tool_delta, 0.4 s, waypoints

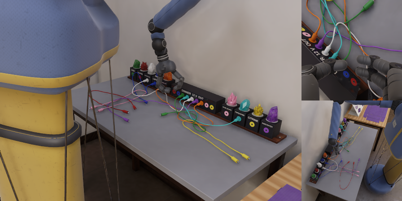R 134 644 1579, 31 95 -11, -92 32 21, 19, tips 0 -21 158, 15 20 160, -15 20 160. Base. Camera 723, 1 41 91, 100 -2 0

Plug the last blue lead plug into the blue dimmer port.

R507516487496478431501t500499500i500500500m500500500
